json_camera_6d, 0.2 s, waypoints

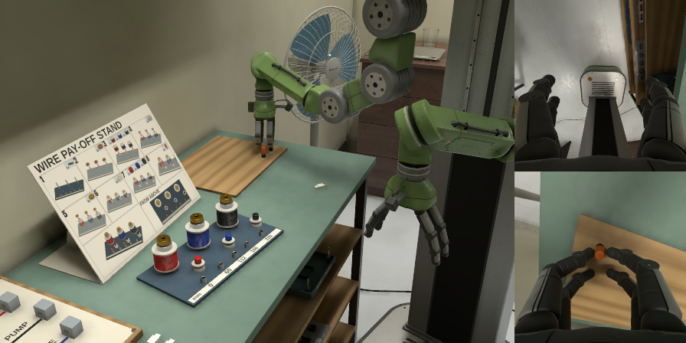R 27 -99 1773, 3 89 45, -12 45 -88, 16, tips 18 -15 147, 18 17 146, -18 17 146, -18 -17 146. L 300 140 1093, 3 89 45, -74 -28 61, 126, tips 18 74 147, 18 -74 147, -18 -74 147, -18 74 147. Base. Camera 748, -3 -89 -45
{"right": {"position": [0.027, -0.099, 1.773], "rotation": [0.992, 0.029, -0.119, -0.119, 0.451, -0.884], "gripper": 0.016, "thumb": [0.018, -0.015, 0.147], "index": [0.018, 0.017, 0.146], "middle": [-0.018, 0.017, 0.146], "ring": [-0.018, -0.017, 0.146]}, "left": {"position": [0.300, 0.140, 1.093], "rotation": [-0.671, 0.349, -0.654, -0.741, -0.282, 0.610], "gripper": 0.126, "thumb": [0.018, 0.074, 0.147], "index": [0.018, -0.074, 0.147], "middle": [-0.018, -0.074, 0.147], "ring": [-0.018, 0.074, 0.147]}, "base": [0.000, 0.000, 0.000]}

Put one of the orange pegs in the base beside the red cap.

{"right": {"position": [0.027, -0.099, 1.773], "rotation": [0.992, 0.029, -0.119, -0.120, 0.446, -0.887], "gripper": 0.000, "thumb": [0.018, -0.010, 0.147], "index": [0.018, 0.012, 0.146], "middle": [-0.018, 0.013, 0.146], "ring": [-0.018, -0.013, 0.146]}, "left": {"position": [0.300, 0.140, 1.094], "rotation": [-0.671, 0.349, -0.654, -0.741, -0.283, 0.609], "gripper": 0.126, "thumb": [0.018, 0.074, 0.147], "index": [0.018, -0.074, 0.147], "middle": [-0.018, -0.074, 0.147], "ring": [-0.018, 0.074, 0.147]}, "base": [0.001, 0.000, 0.000]}
